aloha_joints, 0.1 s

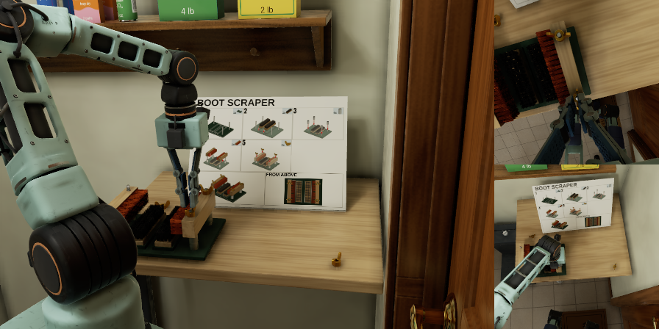R joints -79 38 -79 110 -139 -68 -35, 433 153 957, 0 -1 -100, 35 -94 0, 8. Torso joints 294. Base. Camera -364 -527 1414, 78 52 -35, 54 -84 -5
[-1.387, 0.668, -1.379, 1.922, -2.429, -1.180, -0.616, 0.06, 0.294, 0.000, 0.000, 0.000]

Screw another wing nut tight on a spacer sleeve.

[-1.372, 0.672, -1.362, 1.926, -2.417, -1.172, -0.625, 0.32, 0.294, 0.000, 0.000, 0.000]
